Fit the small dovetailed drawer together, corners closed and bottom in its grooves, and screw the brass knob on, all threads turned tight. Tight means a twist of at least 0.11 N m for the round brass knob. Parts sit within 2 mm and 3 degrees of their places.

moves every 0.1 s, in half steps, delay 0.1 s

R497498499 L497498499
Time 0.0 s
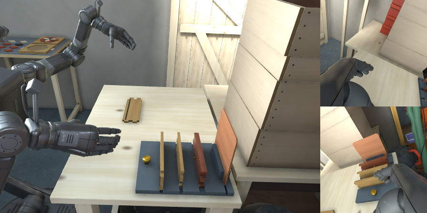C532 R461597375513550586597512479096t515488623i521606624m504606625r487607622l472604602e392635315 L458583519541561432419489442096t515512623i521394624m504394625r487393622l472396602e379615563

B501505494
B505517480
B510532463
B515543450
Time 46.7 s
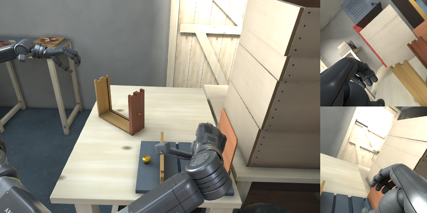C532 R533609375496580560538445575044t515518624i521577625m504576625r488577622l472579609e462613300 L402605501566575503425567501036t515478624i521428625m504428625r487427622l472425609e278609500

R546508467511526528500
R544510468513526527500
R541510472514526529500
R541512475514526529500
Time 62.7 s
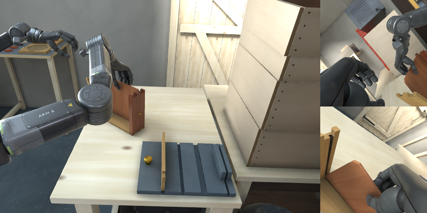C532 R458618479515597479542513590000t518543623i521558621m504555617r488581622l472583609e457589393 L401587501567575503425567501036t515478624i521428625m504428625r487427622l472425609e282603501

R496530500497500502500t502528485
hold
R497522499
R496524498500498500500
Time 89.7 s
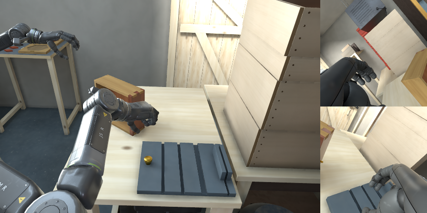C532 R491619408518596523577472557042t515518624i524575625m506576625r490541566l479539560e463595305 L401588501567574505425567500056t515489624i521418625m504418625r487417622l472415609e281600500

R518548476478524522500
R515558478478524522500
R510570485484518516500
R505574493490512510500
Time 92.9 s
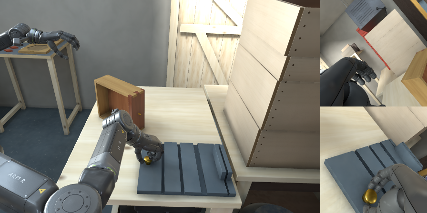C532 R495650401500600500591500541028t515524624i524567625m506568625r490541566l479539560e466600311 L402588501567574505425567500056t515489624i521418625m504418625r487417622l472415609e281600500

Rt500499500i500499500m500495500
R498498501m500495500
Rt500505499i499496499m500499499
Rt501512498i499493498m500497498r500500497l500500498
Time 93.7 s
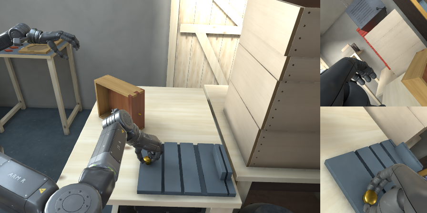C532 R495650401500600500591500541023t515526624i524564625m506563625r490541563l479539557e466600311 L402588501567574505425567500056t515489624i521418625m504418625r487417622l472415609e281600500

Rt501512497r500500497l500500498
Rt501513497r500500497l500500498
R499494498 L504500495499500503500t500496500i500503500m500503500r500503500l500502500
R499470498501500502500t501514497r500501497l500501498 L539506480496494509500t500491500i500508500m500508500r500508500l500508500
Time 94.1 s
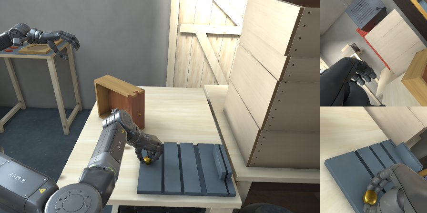C532 R495650401500600500591500541022t515526624i524564625m507563625r491540560l479539554e466600311 L402588501567574505425567500056t515489624i521418625m504418625r487417622l472415609e281600500

R501446502503500505500m499493498 L576512464494488517500t500487500i500512500m500512500r500512500l500511500
R503442514511500515500i498491497r499501498 L601514454492484523500t500489500i500512500m500512500r500512500l500511500e639496538
R507452528521498525500t502515496m499493497r499501499l500501499e503484505 L607514453492480526500t500489500i500513500m500512500r500512500l500511500e650484530
R507464540524498530500t502517495i498490497m500493497 L606512451493478525500t500490500i500506500m500505500r500505500l500510500
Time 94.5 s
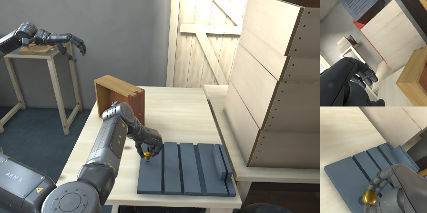C532 R495643402496600503591502541022t515526624i524564625m506563625r490541557l479540552e466598311 L414590495558581505419558493033t515477625i521430626m504429625r487429622l472426609e298601506

R507470544527498531500r500501499l500501499 L603510451495478524500t500496500i500506500m500505500r500506500l500505500
R504480548527498531500r500501499l500501499 L600506450496476521500t500499500i500501500m500501500l500503500
R506486547527498531500 L599506448496476521500t500494498i500506499m500504499
R505488545525498532500 L597504445498474517500t500498500i500501500m500502500
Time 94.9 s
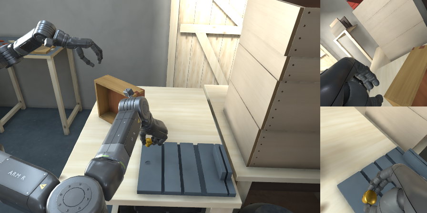C532 R496637412475595520589514544022t515526624i523564625m506562625r490542556l478541551e467597314 L434593486543590509413543477018t515470625i521438626m504436625r487437622l472435609e328596507

R507490544526498529500 L596504443499474514500t500495499i500503499m500502500
R506494543526498529500 L595504441499472510500t500501500i500498500e623462437
R507496540524500530500 L593504440499472507500t500501500e616460425
R506496538525500532500 L591508437500470504500e608470418
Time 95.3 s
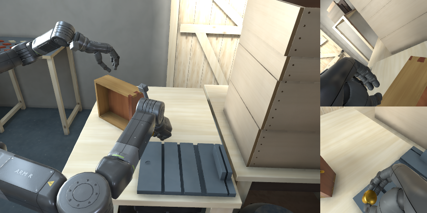C532 R497635421455582535584525549022t515526624i523564625m506562625r490543556l478542551e469600319 L454595475530594514414533461011t515466624i521440625m504439625r487438622l472436609e356589497

R506496535527500531500 L586514437503468501500e602480408
R505502534525498532500 L572532445502468496500e585498415
R507498533526500529500 L555540455502470492500e560498431
R503506530524500530500 L527544475501480495500e531502462
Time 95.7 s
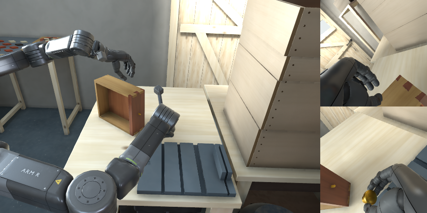C532 R498634429439563547577534555022t515526624i523564625m506562625r490543556l478542551e470604324 L472598463525595520424532444014t515467624i521438625m504439625r487438622l472436609e376584479

R503502530525500532500 L507528492e512496484
R502502529525500532500 L496520500e497498502
R499506526524500530500 L494522501e496500505
R498508524524500530500 Le500498500
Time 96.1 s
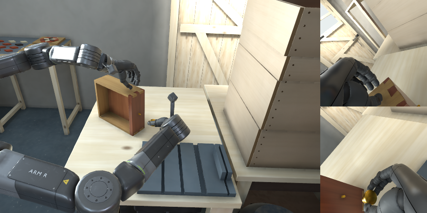C532 R499635435427540556568540561022t515526624i523564625m506562625r490543556l478542551e470611330 L476605460525594523430534437014t515467624i521438625m504439625r487438622l472436609e379583475

R495506524525500532500 L500508500498500501500
R492508526525500532500 Lt499504501
R484508525524500530500 Lt499504502
R471504530516500521500 Lt499505502
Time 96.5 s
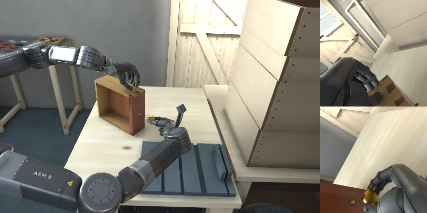C532 R498635440421513560559542568022t515526624i523564625m506562625r490543556l478542551e469619336 L476606460525594523430534437011t515465623i521438625m504439625r487438622l472436609e379583475

R462500531509500511500 Lt500506502
R471496521505500504500 Lt500507502
hold
R497498502500500500500 Lt500507502
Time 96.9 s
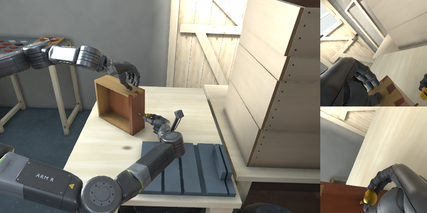C532 R493636446420500560555542572022t515526624i523564625m506562625r490543556l478542551e467624338 L476606460525594523430534437012t515465624i521438625m504439625r487438622l472436609e379583475

Lt500508502
hold
hold
Lt501509501
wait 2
Lt501509502
hold
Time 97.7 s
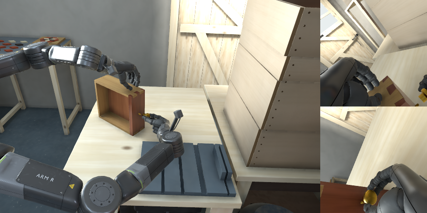C532 R492636446420500560555542572022t515526624i523564625m506562625r490543556l478542551e467624338 L476606460525594523430534437013t515467624i521438625m504439625r487438622l472436609e379583475

hold
R492498502 Lt501509502
R486500503e501496493 L497506499t501510502e498492501
R481500504 Le496486500
R483498503 Lt500510503
R486498503 L497506499e501492497
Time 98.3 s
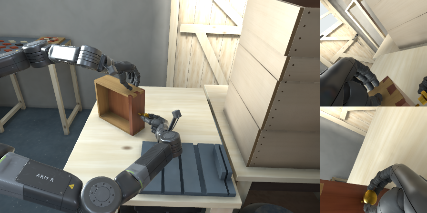C532 R491636447420500560555543572022t515526624i523564625m506562625r490543556l478542551e467624337 L476606460525594523430534437014t515467624i521438625m504439625r487438622l472436609e379581475

R490500503
R493498504 Lt500510502
R493498504
hold
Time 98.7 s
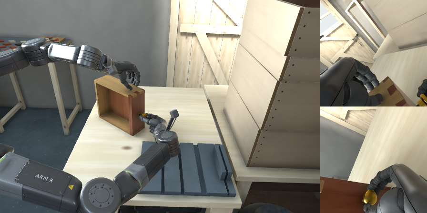C532 R489636447420500561555542572022t515526624i523564625m506562625r490543556l478542551e467624337 L476606460526594523430534437014t515467625i521438625m504439625r487438622l472436609e378579475

R495498503
Rt501517495i499490497m500494498r500501500 Lt500510501
hold
hold
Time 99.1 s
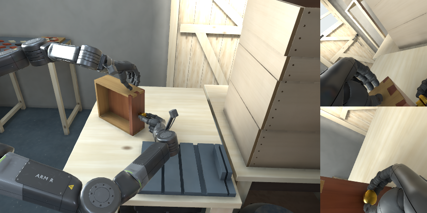C532 R488636448420500560555543572022t515526624i524564625m506562625r490543556l478542551e467624337 L476606460526594523430534437014t515468625i521438625m504439625r487438622l472436609e378579475

R496496500498502501500
R493496504493502504500
R491496505485500511500
R491498505476500518500
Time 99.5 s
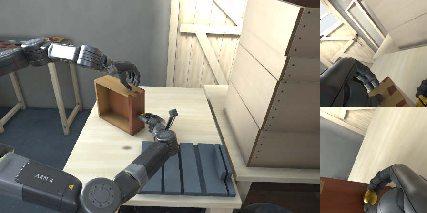C532 R488636448421500561555544571022t514527624i524564625m506563625r490543556l478542551e467624336 L476606460526594523430534437015t515468624i521438625m504439625r487438622l472436609e378579475

R492498502455500535500
R492498502435500548500
R492498502422498558500
R491498500418498563500e513440580 Lt501509501
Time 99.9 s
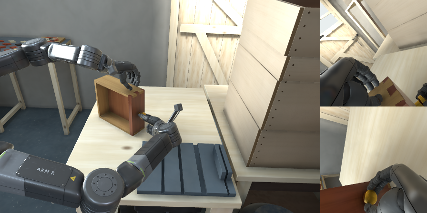C532 R488636448421500561542573554022t514527624i524564625m506563626r490543556l478542551e470616340 L476606460525594523430534437015t515468624i521438625m504439625r487438622l472436609e378579475

R492498502418498563500t504516495e503448602
R494496501422498558500e490456616
R492496502448498539500
Lt500508502
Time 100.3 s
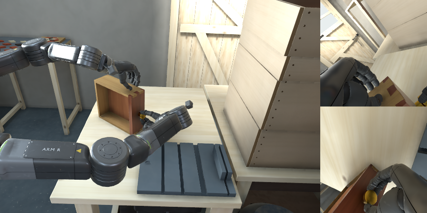C532 R488636448421500561504600506022t514526624i524563625m506563625r490543556l478542551e471606358 L476606460525594523430534437015t515468624i521438625m504439625r487438622l472436609e378579475

hold
R494496501500500500500
hold
hold
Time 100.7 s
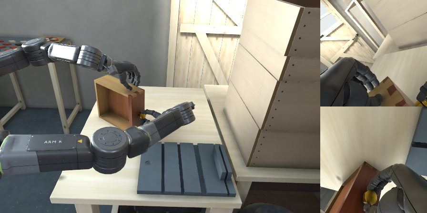C532 R487636448421500561497600496022t515526624i524564625m506563625r490543556l478542551e470605363 L476606460525594523430534437015t515468624i521438625m504439625r487438622l472436609e378579475

Lt501508502
R497496502503500498500t501509498i499495499m500497499
R500494500507500496500t500499500i500499500m500499500
R502494499524500482500i500501500m500501500 Lt501508502
R502494499553500460500t500498500i500501500m500501500
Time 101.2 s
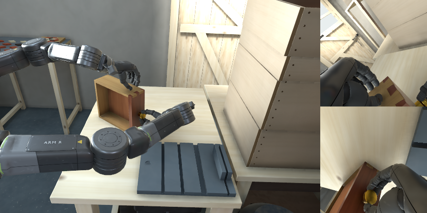C532 R488636448421500561498600498023t515526624i524565626m506564626r490543556l478542551e470605362 L476606460525594523430534437014t515468624i521438625m504439625r487438622l472436609e378579475

R502496499576500443500t500498500i500502500m500502500
R499496498584500434500e495552402
R497496499588500432500t501500500i500500499m500501499 Lt500508501
R497496499589502431500t500501500m500500499
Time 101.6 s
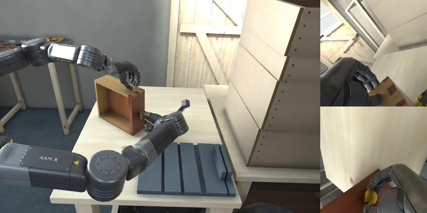C532 R488636448420500560531586541028t515524624i525568626m506567626r490543556l478542551e471612344 L476606460525594523430534437014t515468625i521438625m504439625r487438622l472436609e378579475

R498498501590502432500m500499499e470586467 Lt500508501
R498498501591502430500
R498500501578502439500m500498499
R499500498546502464500
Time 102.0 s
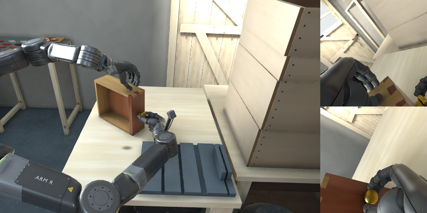C532 R488635448420500560559525577028t515525624i525567625m506568625r490543556l478542551e465628337 L476606460525594523430534437014t515468624i521438625m504439625r487438622l472436609e378579475

Rm500498499
hold
Rm501498500
hold
Lt499507501
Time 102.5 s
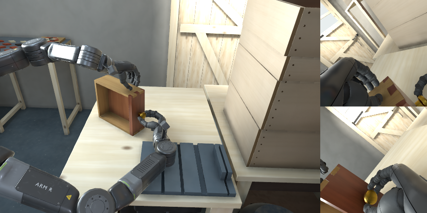C532 R488636447421500561561500579027t515525624i525567625m507567625r490543556l478542551e462635339 L476606460525594523430534437015t515468624i521438625m504439625r487438622l472436609e378579475

R496498500
hold
R496496500
R496496500m499497500
Lt500506502
hold
Ri499499500r500497508l501498506
R496498500497500502500t500504500i499496500m500499499r500497510l501497509
R496498500491500508500
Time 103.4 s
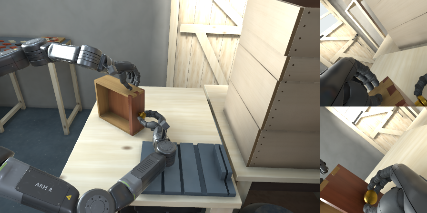C532 R488636447421500561561500579027t515525624i524567625m506566626r490541560l479540554e462635339 L476606460525594523430534437014t515467624i521438625m504439625r487438622l472436609e378579475

R496498500468498525500i500501500e513474490
R494498501442498544500t500499501i500499500
R497496502422498558500t501504499i499496499m500496499r500500499l500501499
R497498502415500565500t501510498i499493499m500493498r500500497l500500498
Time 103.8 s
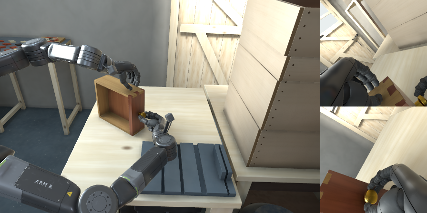C532 R488636447421500561557534575025t515527624i524567625m506567625r490540566l479539560e465630337 L476606460525594523430534437014t515468625i521438625m504439625r487438622l472436609e378579475

R497498502408500569500t501513496i499492498m500492497l501500497
R496498500406500570500t501512497r500500497l501501497
R496498500411500567500r500500497l501501497e515432591
R497498499418500563500r500500497
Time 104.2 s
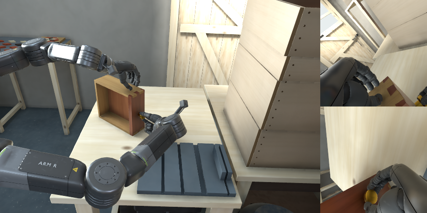C532 R488636448421500561527590535022t516529624i524565625m507566625r490540562l479540556e471614344 L476606460525594523430534437014t515468625i521438625m504439625r487438622l472436609e378579475

R497498499429500554500m499494498r500500497l500500498 Lt500506501
R496496500454498536500r500500497l500500498
hold
Rr500501498l500501498
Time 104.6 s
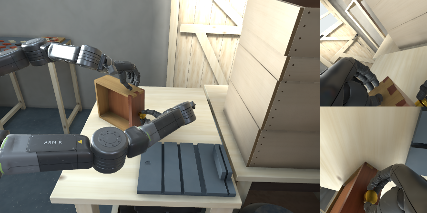C532 R488636448421500561496600495022t515528624i524565625m506566625r490540559l479540553e470606363 L476606460525594523430534437014t515468624i521438625m504439625r487438622l472436609e378579475

hold
hold
R496496500506500494500t500506498i499497499m500497499
R496496500515500489500t499500500i500499500m500500501r500499501l500499501 Lt500506501
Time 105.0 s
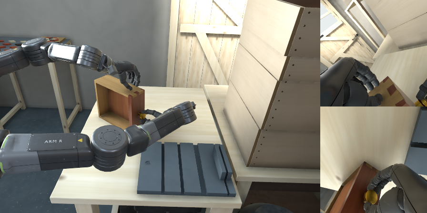C532 R488636448421500561496600494022t515528624i524565625m506566625r490541557l479541552e470605365 L476606460525594523430534437014t515468624i521438625m504439625r487438622l472436609e378579475

R496498500540500470500t500499500i500501500m500501500
R497498499566500451500t500498500i500501500m500502500
R496496498583500436500t500498500i500502500e502546386
R496496498589502431500m500502500
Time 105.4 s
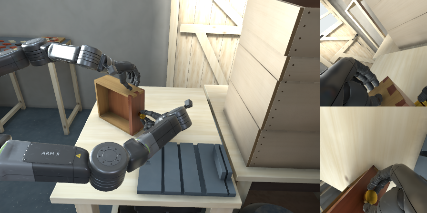C532 R488636448420500561519595525026t516526624i524567625m506567625r490540558l478540553e471609353 L476606460525594523430534437014t515467624i521438625m504439625r487438622l472436609e378579475

R496496500593502429500m500501500
R498496501591502430500
R500498500593502429500
R499498498589502431500m500499500e457598509
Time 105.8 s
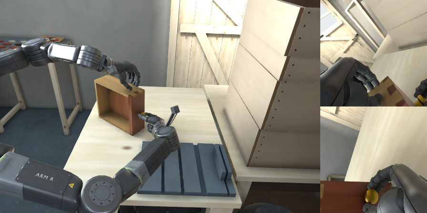C532 R488635448420500560554544572028t516525624i524568626m506569625r490540558l478540553e468623337 L476606460525594523430534437014t515467624i521438625m504439625r487438622l472436609e378579475

R499500498565502452500
R500500500531502478500 Lt501506501
hold
hold
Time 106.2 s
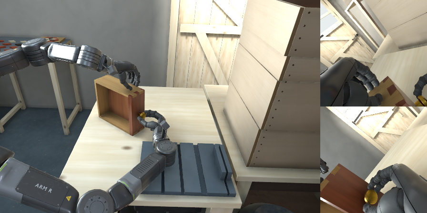C532 R488636447421500561561500579028t516525624i524568625m506568625r490540558l478540553e461637339 L476606460525594523430534437014t515468624i521438625m504439625r487438622l472436609e378579475

Ri500501500r500500503l500500502
R496498500498500501500t499504500i499495500m500496500r500500508l501499507
R496498500493500504500m500495500
R496498500480500514500t499504500i499494500m501500500e507486492 Lt500506502
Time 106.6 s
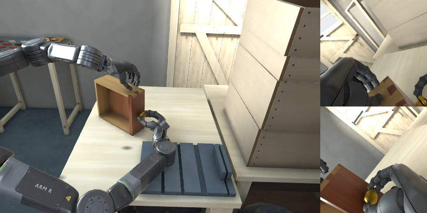C532 R488636447421500561561501579025t515527624i524567626m506567626r491540564l479539557e461637339 L476606460525594523430534437014t515468624i521438625m504439625r487438622l472436609e378579475

R497498502455500535500t500501500i500498499m500499499
R496496500433498552500t501507498i499496498m500496498r500500499l500501499
R496498500418498563500t502512497i499493498m499492498r500500497l500500497 Lt500505501
R496498500411500567500m500493498
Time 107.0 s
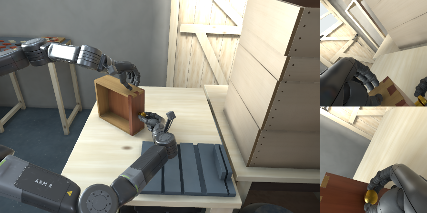C532 R488636447420499561555541573023t515529624i524566625m506567625r491540566l479539559e465629337 L476606460525594523430534437014t515468624i521438625m504439625r487438622l472436609e378579475

R497498502408500569500m500493498r500500497l501500497
R497498502408500569500t501512497i498492498r500500497
R497496502415500565500m500493498l501501498
R497498502420500562500r500500497l500500498
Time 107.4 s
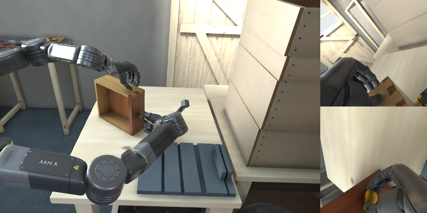C532 R488636448421500561522593529022t515528624i524565626m506566625r491540562l480539556e471614346 L476606460525594523430534437014t515468624i521438625m504439625r487438622l472436609e378579475

R496496500442500544500l500500498
R496496500471498521500r499500497l500500498
R496496500492498507500
hold
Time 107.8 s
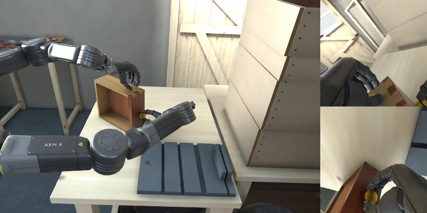C532 R488636448421500561497600496022t515528624i524565626m506566625r490540559l479540553e470607363 L476606460525594523430534437014t515468624i521438625m504439625r487438622l472436609e378579475

Rt502513496r500501498l500501499
R496496500502500499500t501509497i499495498m500496498r500501499
R496496500506500494500t500503500i500498500m500499500l501500500
R496498500518500487500t500499500i500501500m500501500r500499501l500499501e506504467
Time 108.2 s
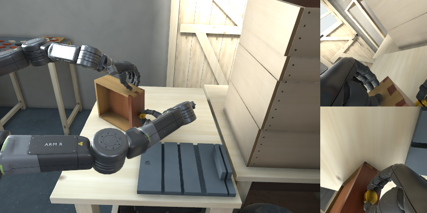C532 R488636448421500561497600496023t516528624i524566625m506566625r490541557l479541552e470607364 L476606460525594523430534437014t515468624i521438625m504439625r487438622l472436609e378579475

R497498499544500468500t500498500i500501500m500501500
R496498500569500447500t499498500i500502500m500502500
R497498499584500434500t499498500i500502500m500503500
R497496499591500430500m500502500
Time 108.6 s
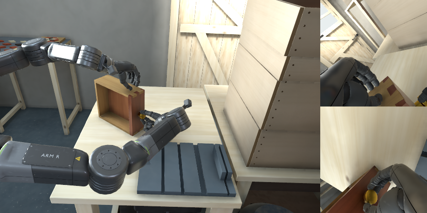C532 R488636448420500561522593529027t516526624i524568626m506568626r490539558l478539553e471611351 L476606460525594523430534437014t515467624i521438625m504439625r487438622l472436609e378579475

R499496498592502431500e477574430
R499498498592502431500i500501500r500500502l501500501
R500498500591502430500
R498500501587502434500
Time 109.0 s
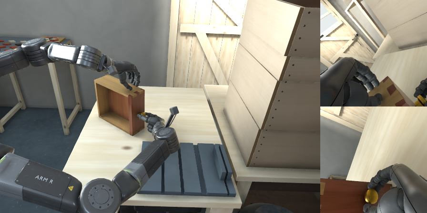C532 R488635447420500560555540573030t515525624i524569626m506570626r490539559l479539553e467625337 L476606460525594523430534437014t515467624i521438625m504439625r487438622l472436609e378579475

R500500500558504456500
hold
Rr500500502l500500502
Rr500501504l500499502
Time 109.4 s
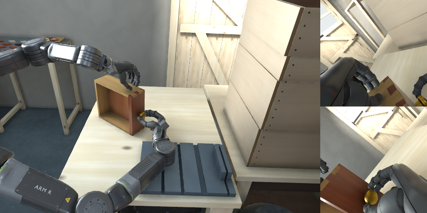C532 R488635447421501561561500579030t515525624i524570626m506570626r490539560l479539554e460638340 L476606460525594523430534437014t515467624i521438625m504439625r487438622l472436609e378579475

Rl500499503
R498500501499500503500t500504500i500493499m500494499r500501504l500500504
R498498501494500506500
R496498500472498520500t500504500i500494500m500495500e519464485
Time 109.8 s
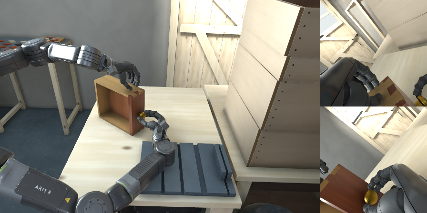C532 R488636447421500561561501579025t515526624i524566626m506567625r490540565l479539558e460638340 L476606460525594523430534437014t515467624i521438625m504439625r487438622l472436609e378579475

R496496500441498543500t500501500i499499500m500499500
R496496500420498562500t501507498i499497499m500497498r500500499l501500499
R496498500412500568500t502512497i498494498m499494497r500500497l501500497
R496498500410500568500t502513496i499492497m499492497
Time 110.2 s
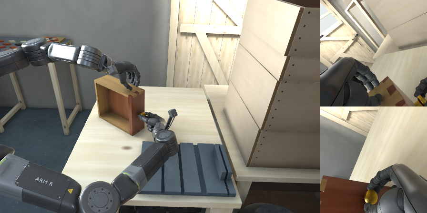C532 R488636448420499561552550569023t515528624i524566626m507567625r490541565l479539559e466627337 L476606460525594523430534437014t515468624i521438625m504439625r487438622l472436609e378579475

R497498502408500569500r500500497l501500497e526420566
R497498502411500567500r500500497l501500498
R498498501417500564500i498493498m500494498l500500498
R497496499428500555500r500500497l500500498
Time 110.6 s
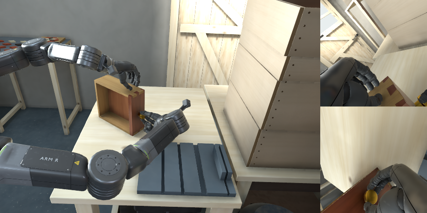C532 R488636448421500561517596522022t516528624i524565625m506565625r491540561l480539555e471612348 L476606460525594523430534437014t515467624i521438625m504439625r487438622l472436609e378579475

R497496499454498533500
R497496499482498513500r499500497l500501498
hold
hold
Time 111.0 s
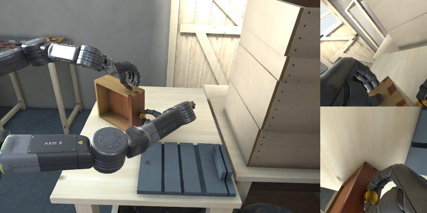C532 R488636448421500561497600495022t515529624i524565625m506566625r490540558l479540553e470606364 L476606460525594523430534437014t516468624i521438625m504439625r487438622l472436609e378579475

Rt500512497r500501498l500501499
Rt500511497r500501499
R496496500503500498500t500505499i500497499m500497499
R495496499508500493500t501500500i500501500m500501500r500499501l500499501
R496498498529500479500t500499500
